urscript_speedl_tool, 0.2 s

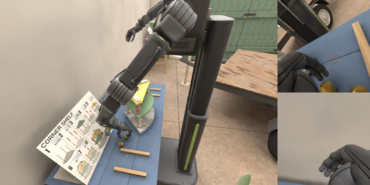R -85 258 1167, -25 85 -47, -89 0 46, 30, tips 13 18 104, 17 61 105, 3 60 105, -10 61 102, -24 62 92. L -114 687 551, 0 100 0, -96 0 -27, 40, tips 13 -13 104, 20 -65 106, 5 -66 105, -8 -34 56, -18 -33 50. Base. Camera 729, -2 55 83, 100 4 0

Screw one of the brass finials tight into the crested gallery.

speedl(in_tool([0.000, 0.000, 0.000, 0.00, 0.00, 0.00]), a=5) # right
rq_move(157) # right
set_thumb([0.000, 0.000, 0.000]) # right
set_index([0.000, 0.000, 0.000]) # right
set_middle([0.000, 0.000, 0.000]) # right
set_ring([0.000, 0.000, 0.000]) # right
set_little([0.000, 0.000, 0.000]) # right
speedl(in_tool([0.000, -0.001, 0.045, 0.02, 0.00, 0.00]), a=5) # left
rq_move(128) # left
set_thumb([0.000, 0.000, 0.000]) # left
set_index([0.000, 0.000, 0.000]) # left
set_middle([0.000, 0.000, 0.000]) # left
set_ring([0.000, 0.000, 0.000]) # left
set_little([0.000, 0.000, 0.000]) # left
set_base([0.000, 0.000, 0.00])
